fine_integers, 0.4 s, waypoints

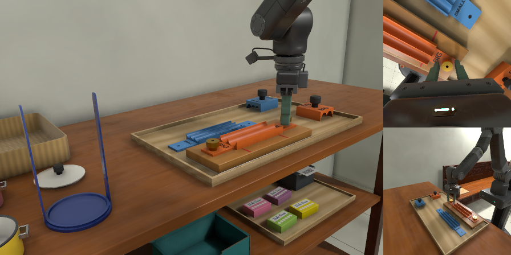R 558 -68 56, 0 0 -100, 67 -74 0, 38. Camera -15 535 322, 81 -47 -33, -52 -86 -4
55782,-6840,5644,-29320,-11235,-26,3798

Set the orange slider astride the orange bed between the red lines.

55894,-7094,7334,-29362,-11114,-9,3798
